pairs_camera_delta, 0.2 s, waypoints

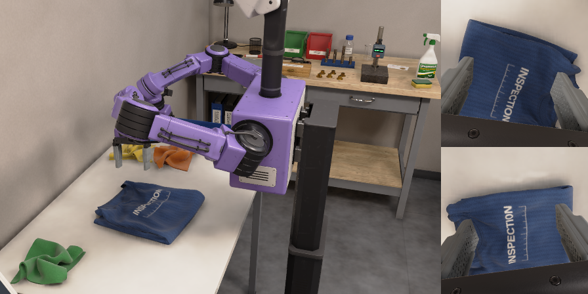R -211 -42 1723, 12 79 61, 95 8 -30, 88. L -283 57 1529, 1 97 26, -96 -6 27, 88. Base. Camera 1159, 2 -89 -46

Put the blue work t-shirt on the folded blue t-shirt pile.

R: position x=+66 y=+78 z=-5 rotation rx=-2.0 ry=-0.8 rz=+4.8 grip=-20 | L: position x=+64 y=+72 z=+8 rotation rx=+4.0 ry=+0.8 rz=+3.0 grip=-20 | base forward=+1 left=+0 turn_left=+0.0
